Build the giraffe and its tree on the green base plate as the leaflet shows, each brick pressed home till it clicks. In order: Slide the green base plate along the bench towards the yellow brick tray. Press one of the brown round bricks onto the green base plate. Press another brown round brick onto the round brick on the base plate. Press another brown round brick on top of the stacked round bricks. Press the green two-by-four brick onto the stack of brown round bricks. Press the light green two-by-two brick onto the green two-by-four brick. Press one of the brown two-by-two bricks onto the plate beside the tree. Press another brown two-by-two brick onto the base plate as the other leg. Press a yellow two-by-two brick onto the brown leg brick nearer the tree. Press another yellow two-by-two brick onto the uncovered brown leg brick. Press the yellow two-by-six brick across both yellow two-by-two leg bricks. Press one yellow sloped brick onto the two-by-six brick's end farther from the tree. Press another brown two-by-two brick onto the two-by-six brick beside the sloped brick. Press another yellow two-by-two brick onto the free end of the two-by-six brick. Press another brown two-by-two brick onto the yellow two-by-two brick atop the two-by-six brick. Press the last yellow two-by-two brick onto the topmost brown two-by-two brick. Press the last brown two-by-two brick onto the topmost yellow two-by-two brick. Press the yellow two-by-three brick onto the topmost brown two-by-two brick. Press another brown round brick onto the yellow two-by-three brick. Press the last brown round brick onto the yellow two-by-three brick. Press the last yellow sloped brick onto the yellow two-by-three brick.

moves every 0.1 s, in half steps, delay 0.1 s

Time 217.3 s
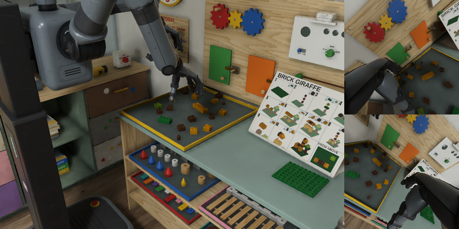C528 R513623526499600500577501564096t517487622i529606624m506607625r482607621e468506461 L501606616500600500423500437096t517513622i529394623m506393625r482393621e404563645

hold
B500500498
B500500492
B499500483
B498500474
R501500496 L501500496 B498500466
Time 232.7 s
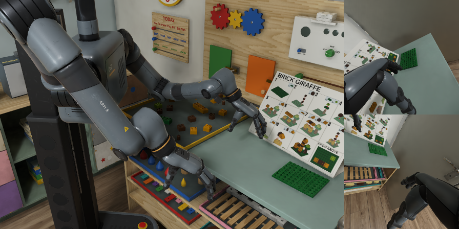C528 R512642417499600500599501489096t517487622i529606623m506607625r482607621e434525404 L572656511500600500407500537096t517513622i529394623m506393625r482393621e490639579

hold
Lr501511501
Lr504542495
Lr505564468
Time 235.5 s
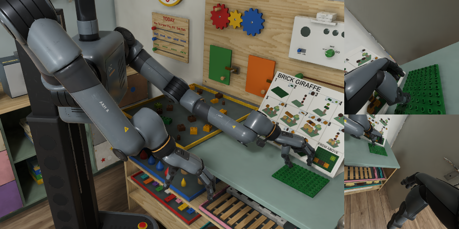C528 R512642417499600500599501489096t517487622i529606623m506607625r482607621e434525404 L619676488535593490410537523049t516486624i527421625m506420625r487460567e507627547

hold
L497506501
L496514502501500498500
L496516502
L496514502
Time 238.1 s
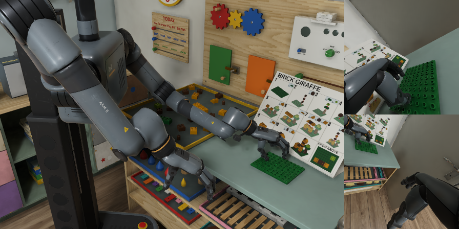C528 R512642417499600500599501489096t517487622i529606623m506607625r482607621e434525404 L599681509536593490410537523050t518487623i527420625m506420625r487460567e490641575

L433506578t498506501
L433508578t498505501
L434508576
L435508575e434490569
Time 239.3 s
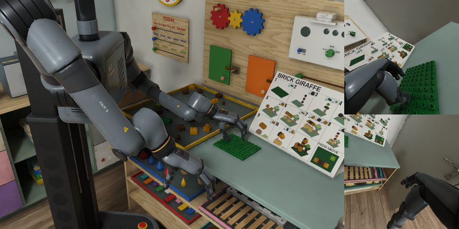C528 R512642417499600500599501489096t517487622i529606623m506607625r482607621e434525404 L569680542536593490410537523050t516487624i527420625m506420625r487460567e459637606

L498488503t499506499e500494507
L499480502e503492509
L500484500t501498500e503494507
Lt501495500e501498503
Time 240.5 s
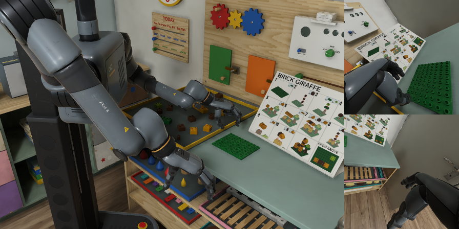C528 R512642417499600500599501489096t517487622i529606623m506607625r482607621e434525404 L562670559526596493403526499050t517487623i527420625m506420625r487460567e453630614

L465486623500468526500
L466496621503474525500
L471506610505480522500
L476514596504484519500
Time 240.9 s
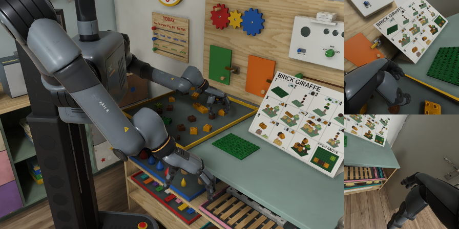C528 R512642417499600500599501489096t517487622i529606623m506607625r482607621e434525404 L555669584510600497403509479050t517487623i527420625m506420625r487460567e446619622

L481520576505488515500e490468515
L486524555504492512500
L491524532
L497518515501498503500
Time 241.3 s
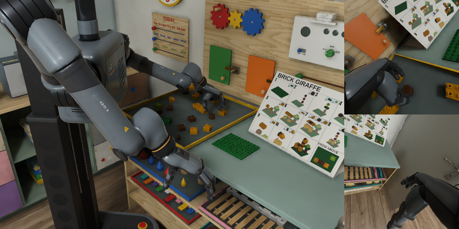C528 R512642417499600500599501489096t517487622i529606623m506607625r482607621e434525404 L551674597501600500404501473050t517487623i527420625m506420625r487460567e443614625

L498510506
hold
hold
hold
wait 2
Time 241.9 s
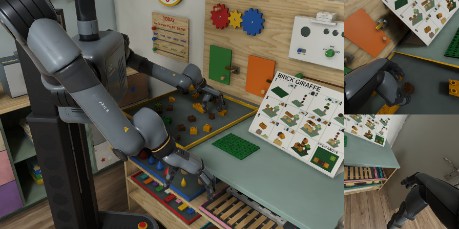C528 R512642417499600500599501489096t517487622i529606623m506607625r482607621e434525404 L551675597500600500404500473050t517487623i527420625m506420625r487460567e443615624

hold
L501512498502500501500t500495500i500505500m500505500
L501524498
L500530500t500495500i500505500m500505500
L500528500t500496500i499505500m500505500
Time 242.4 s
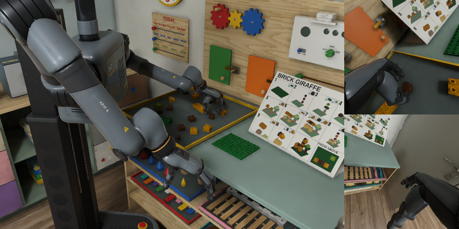C528 R512642417499600500599501489096t517487622i529606623m506607625r482607621e434525404 L551679597500600500404500473041t517483623i526425625m506425625r487460567e444617623

L500520500t500496500i499505500m500505500
L500512500i499505500m500505500
Lt500496500i499506500m500505500
Lt500496500i499506500m500505500
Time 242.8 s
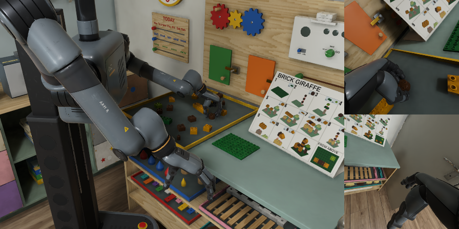C528 R512642417499600500599501489096t517487622i529606623m506607625r482607621e434525404 L551682597500600500404500473032t517479623i526431625m506431625r487460567e444618622

Lt500496500i499506500m500505500
Lt500499500i500501500m500505500
Lt500501500m500505500
Lt501491498i500506498m500503498
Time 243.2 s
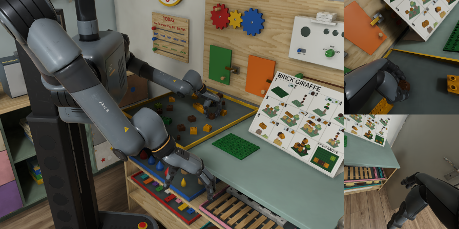C528 R512642417499600500599501489096t517487622i529606623m506607625r482607621e434525404 L551682597500600500404500473027t516478624i525434625m506435625r487460567e444618622

Lt502475493i499514496m500509495r500500497
Lt503472492i499514496m500510495
Lt503472491i499514495m500512495r500500497
Lt504470490i499516495m500513495r500500497
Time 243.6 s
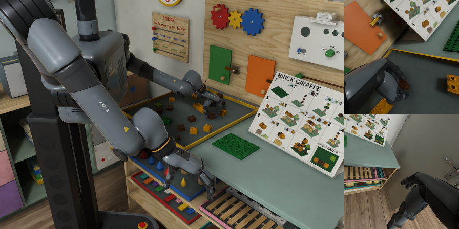C528 R512642417499600500599501489096t517487622i529606623m506607625r482607621e434525404 L551682597500600500404500473023t516475623i525436625m506436624r487460563e444618622

Lr500500497
Lt504469489i499517494m500514494r500500497
L500496500t504468489r500500497
L500482500t504468488i499518493m500515493
L501466498t505467487r500499497
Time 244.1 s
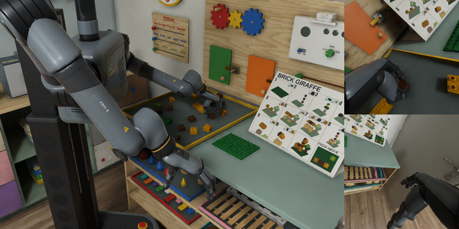C528 R512642417499600500599501489096t517487622i529606623m506607625r482607621e434525404 L551682597500600500404500473023t516475623i525436625m506436624r487460560e444618623

L505452484500504500500t505466487i498518493
L514446464500508500500i498519493m500516493
L530452431498512499500t505465486r500499499e548496503
L544464400498518499500t505464486i498520493
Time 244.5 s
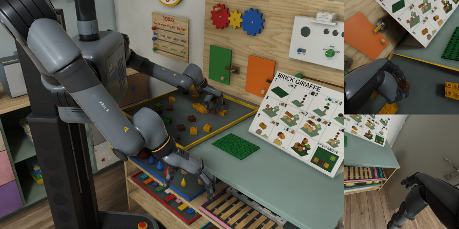C528 R512642417499600500599501489096t517487622i529606623m506607625r482607621e434525404 L553671592500600500403500476023t516475623i525436625m506436624r487459557e449615624

L555480383498520499500t505463485i498520492m500517492r500499499
L561492380497520501500t506461483i498522491m500519491
L564500379498520499500
L566502381498520499500
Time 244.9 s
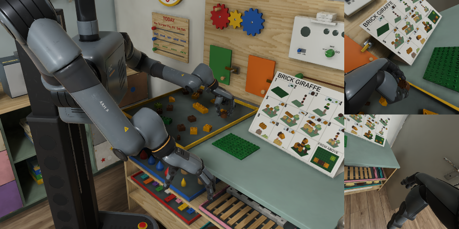C528 R512642417499600500599501489096t517487622i529606623m506607625r482607621e434525404 L565668567500600499400500491023t516475623i525436625m506436624r486458556e469623616

L563504381498516499500
L560506386497514498500
L551512400497510498500
L540516416498506499500
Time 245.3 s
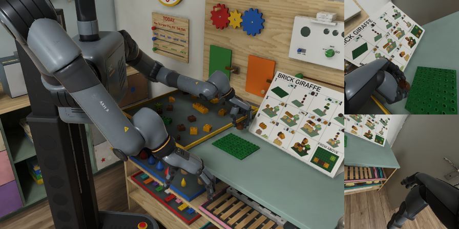C528 R512642417499600500599501489096t517487622i529606623m506607625r482607621e434525404 L579669542501600498400501503023t516475623i525436625m506436624r486458556e486630601

L526528445498504499500
L514538471
L505536489
L501526498
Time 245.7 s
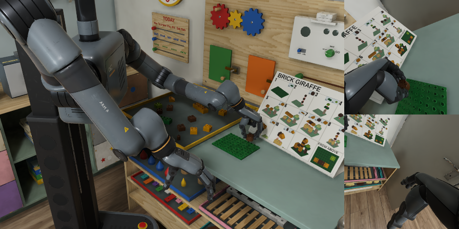C528 R512642417499600500599501489096t517487622i529606623m506607625r482607621e434525404 L584676532501600498400501505023t516475623i525436625m506436624r486458556e490632593

L499514502
hold
hold
hold
hold
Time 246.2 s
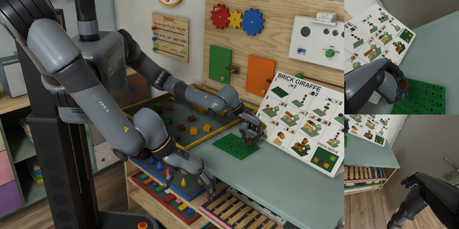C528 R512642417499600500599501489096t517487622i529606623m506607625r482607621e434525404 L584678532501600497400501505023t516475623i525436625m506436624r486458556e490633593

L500502500
L500504500
L500508500
L500510500
L500510500e502496501
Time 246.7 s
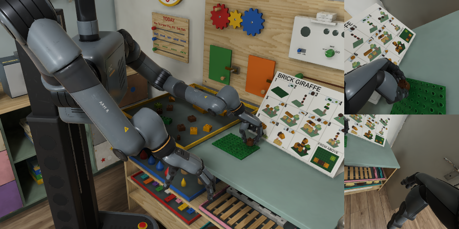C528 R512642417499600500599501489096t517487622i529606623m506607625r482607621e434525404 L584679532501600497400501505023t516475623i525436625m506436624r486458556e489633593

L500510500
L502510501
L500512500
L498512499
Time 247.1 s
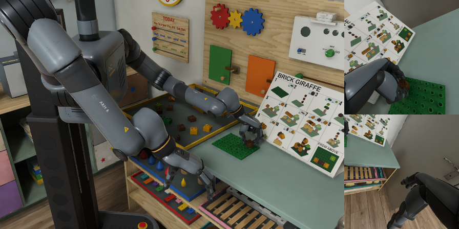C528 R512642417499600500599501489096t517487622i529606623m506607625r482607621e434525404 L584682532501600497400501505023t516475623i525436625m506436624r486458556e489633593

L497516501
L497522501
L497528501
L497528501
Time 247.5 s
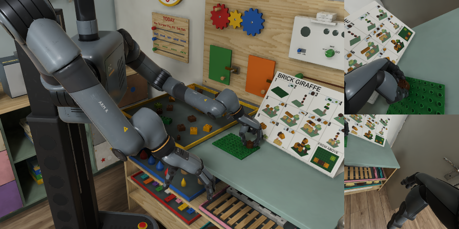C528 R512642417499600500599501489096t517487622i529606623m506607625r482607621e434525404 L584683532502600497400502505022t516475623i525436625m506436624r486458556e489633593

L496534499
hold
hold
L496526502
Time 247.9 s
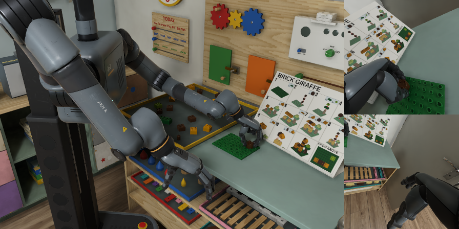C528 R511642417500600500599500489096t517487622i529606623m506607625r482607621e434525404 L584683532503600497400503505022t516475623i525436624m506436624r486458556e489634592

L497518501
L497512501
L497506501
hold
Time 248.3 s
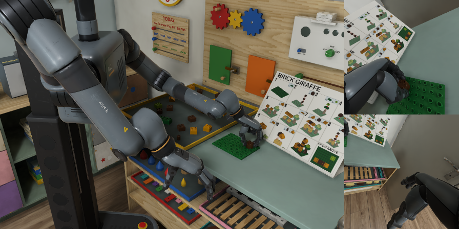C528 R512642417499600500599501489096t517487622i529606623m506607625r482607621e434525404 L584683532502600497400502505022t516475623i525436624m506436624r486458556e489634592

L498506499
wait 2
L498504499t502479494i499511497m500509496
L498500499t500499500i500501500m500501500
Lt500501500i500499500m500499500
Lt500501500i500499500m500499500
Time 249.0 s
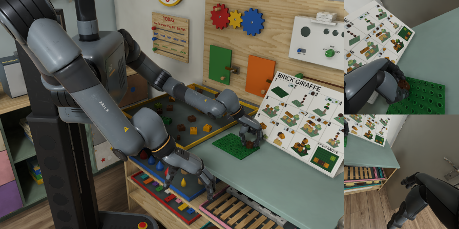C528 R512642417499600500599501489096t517487622i529606623m506607625r482607621e434525404 L584683531501600497400501505026t516477623i525435625m506435624r486458556e489633592

Lt500501500i500498500m500498500
Lt500502500i500497500m500498500
Lt501507500i501491500m500491500r500501504
Lt501511500i501486500m500486500r500502506
Lt501508500i501489500m500488500r500502508
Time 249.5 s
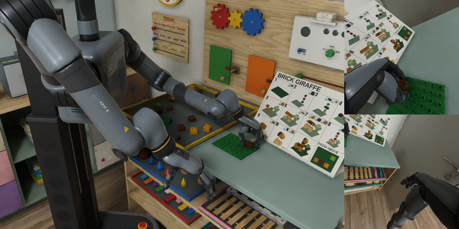C528 R512642417499600500599501489096t517487622i529606623m506607625r482607621e434525404 L584683531501600497400501505040t516483623i526426625m506426624r487459559e489633592

Lm500494500
Lt500501500r500500504
hold
Lt500499500r500500502
hold
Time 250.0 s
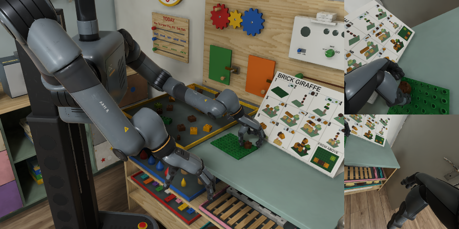C528 R512642417499600500599501489096t517487622i529606623m506607625r482607621e434525404 L584683531501600497400501505050t517487623i527420625m506420624r487460566e489633592

hold
L499482502
L498462506500498500500
L491444525500490500500
L479434551500478500500
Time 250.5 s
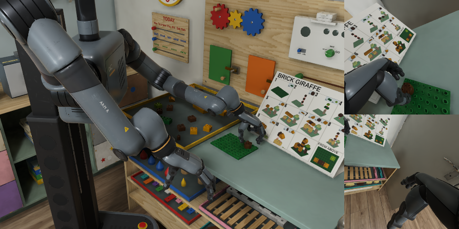C528 R512642417499600500599501489096t517487622i529606623m506607625r482607621e434525404 L583676534501600497400501502050t517487623i527420625m506420624r487460567e489632595

L464438581499464502500e467486548
L453446605501456503500
L450458618501456503500
L451468623502460501500
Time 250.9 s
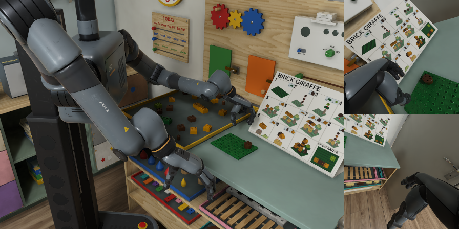C528 R512642417499600500599501489096t517487622i529606623m506607625r482607621e434525404 L574664554502600497404501473050t517487623i527420625m506420624r487460567e479630605

L450476628502468501500
L450482628502478501500e423468560
L452486629502486501500
L454488630502492501500
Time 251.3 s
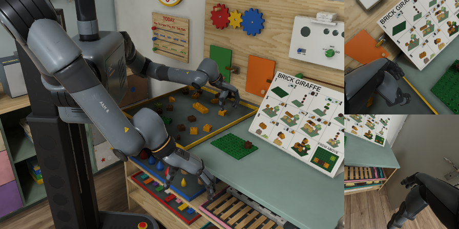C528 R512642417499600500599501489096t517487622i529606623m506607625r482607621e434525404 L564659581502600498410501457050t517487623i527420625m506420624r487460567e462624618

L454492630
L455494628502500501500
L458496630502502501500
L461498630502504501500
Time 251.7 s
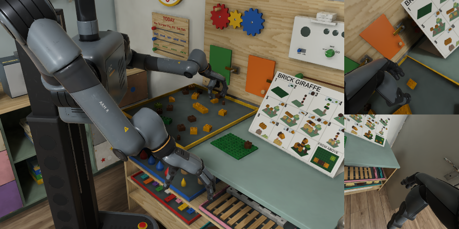C528 R512642417499600500599501489096t517487622i529606623m506607625r482607621e434525404 L554658609501600498410500456050t517487623i527420625m506420624r487460567e444616624

L463502631503506499500e440468508
L466506633503508499500e451468506
L470512633503510499500e468474505
L474516631502512501500e483474508
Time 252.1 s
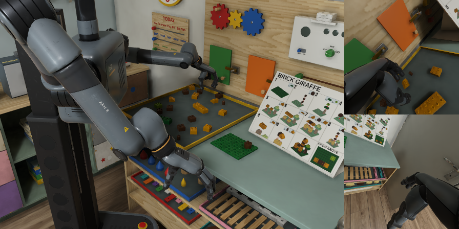C528 R512642417499600500599501489096t517487622i529606623m506607625r482607621e434525404 L547659637502600499407501462050t517487623i527420625m506420624r487460567e433609625

L479522632502514501500
L484528628503516499500
L486538613503516499500
L489546593503512499500
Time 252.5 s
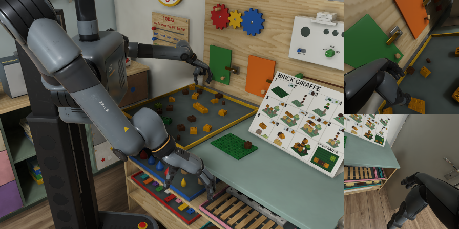C528 R512642417499600500599501489096t517487622i529606623m506607625r482607621e434525404 L543665664501600499404501473050t517487623i527420625m506420624r487460567e436605627

L494550565503508499500
L497550538500506500500
L498538518
L498524506
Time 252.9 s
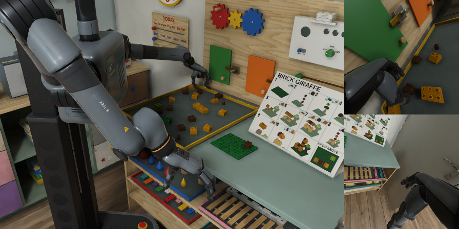C528 R512642417499600500599501489096t517487622i529606623m506607625r482607621e434525404 L542675674502600499403501477050t517487623i527420625m506420624r487460567e442609627

L497512501
hold
L500500500
hold
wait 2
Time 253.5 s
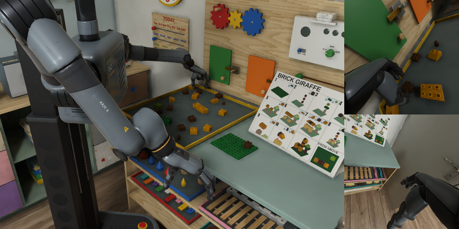C528 R512642417499600500599501489096t517487622i529606623m506607625r482607621e434525404 L542677674501600499403501477050t517487623i527420625m506420624r487460567e442609627

L501510498502500501500t500495500i500505500m500504500
L502522497
L502526497t500495500i500505500m500504500
L501524498t500496500i499505500m500504500
L501518498t500496500i499505500m500504500
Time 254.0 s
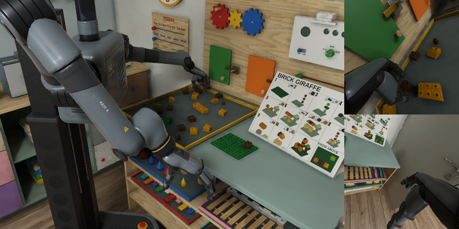C528 R512642417499600500599501489096t517487622i529606623m506607625r482607621e434525404 L542681674501600500403501477041t517482623i526425625m506424624r487460567e444612626

L498512499i499505500m500504500
Lt500496500i499506500m500504500
Lt500496500i499506500m500504500
Lt500496500i499506500m500504500
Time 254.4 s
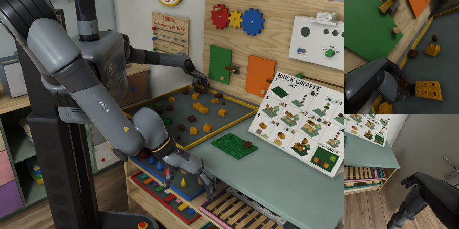C528 R512642417499600500599501489096t517487622i529606623m506607625r482607621e434525404 L542683674501600500403501477031t517478624i525432625m506429624r487460567e444612625

Lt500501500i500501500m500504501
Lm500504500
Lm500505500
Lm500505500
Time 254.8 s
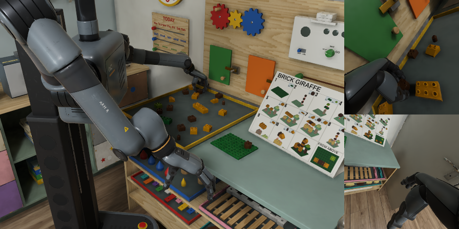C528 R512642417499600500599501489096t517487622i529606623m506607625r482607621e434525404 L542683674501600500403501477029t517478624i525433625m506434625r487460567e444612625

Lm500505500
Lt501484497i499508498m500505498r500500499
Lt502473493i499514496m500509495r500500497
Lt503467489i499516495m500512493
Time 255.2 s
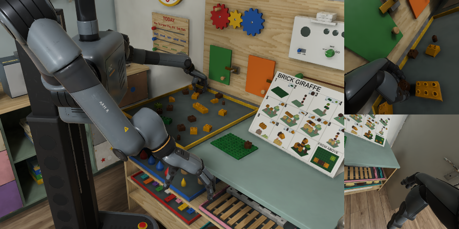C528 R512642417499600500599501489096t517487622i529606623m506607625r482607621e434525404 L542683674501600500403501477025t517477623i525435625m506437625r487460566e444612625

Lt503471490i499515495r500500497
L500496500t503470490i499516495m500514494r500500497
L500482500i499517495r500500497
L502466497r500500497
